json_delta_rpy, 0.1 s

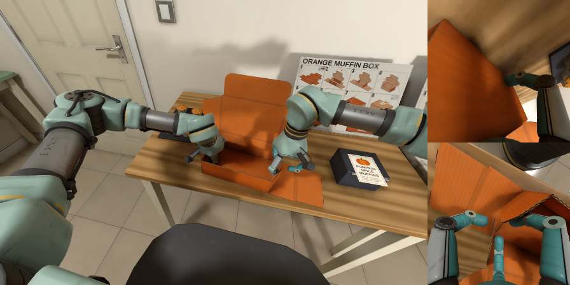R 507 -108 58, -2 0 -100, 10 100 0, 40, tips 0 -28 133, 24 14 132, -24 14 133. L 563 131 20, 48 -4 -88, 15 99 4, 5, tips 0 19 133, 5 -3 132, -7 -3 132. Base. Head 14 44. Camera 106 20 524, 70 17 -70, 24 -97 0

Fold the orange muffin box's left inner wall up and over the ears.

{"right": {"position": {"x": -4.8, "y": 3.5, "z": -2.3}, "rotation": {"roll": 0.4, "pitch": 2.0, "yaw": -0.3}}, "left": {"position": {"x": 0.0, "y": 0.2, "z": -3.5}, "rotation": {"roll": 1.1, "pitch": -0.7, "yaw": 0.0}, "grip": 0.00, "index": {"index_x": 1.4, "index_y": -0.5, "index_z": 1.2}}}
